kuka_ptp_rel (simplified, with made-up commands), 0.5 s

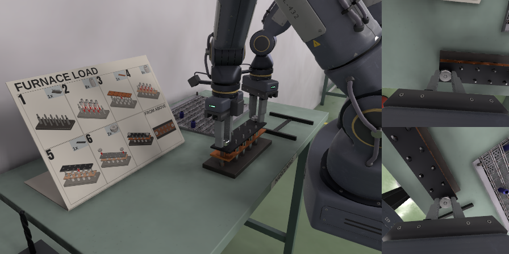R joints -47 37 -38 122 4 32 132, 364 -123 91, 0 0 -100, 86 -51 0, 29. L joints -6 38 19 116 -44 46 -127, 382 82 90, 0 0 -100, -10 -100 0, 29. Torso joints 572. Base. Camera 100 716 418, 47 -79 -39, -86 -51 -1

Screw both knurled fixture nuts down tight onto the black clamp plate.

R: PTP_REL {A1 -2.29, A2 1.08, A3 -2.89, A4 -0.06, A5 3.68, A6 0.38, A7 8.09}
R: GRIP(38.6)
L: PTP_REL {A1 1.81, A2 0.27, A3 2.08, A4 0.24, A5 -1.75, A6 0.33, A7 -9.39}
L: GRIP(41.6)
